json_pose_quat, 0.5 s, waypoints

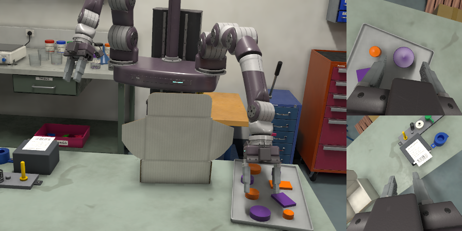R 430 -251 286, 57 -5 -82, -28 -95 -14, 36. L 647 418 79, 48 12 -87, 23 -97 0, 74. Base. Camera 1712 343 657, -93 -17 -34, -20 98 5
{"right": {"position": [0.430, -0.251, 0.286], "rotation": [0.026, -0.940, 0.157, -0.301], "gripper": 0.036}, "left": {"position": [0.647, 0.418, 0.079], "rotation": [0.031, -0.961, -0.113, -0.252], "gripper": 0.074}, "base": [0.000, 0.000, 0.000]}

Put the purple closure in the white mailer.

{"right": {"rotation": [0.026, -0.940, 0.158, -0.301]}, "left": {"position": [0.667, 0.423, 0.024], "rotation": [0.043, -0.954, -0.162, -0.250]}}
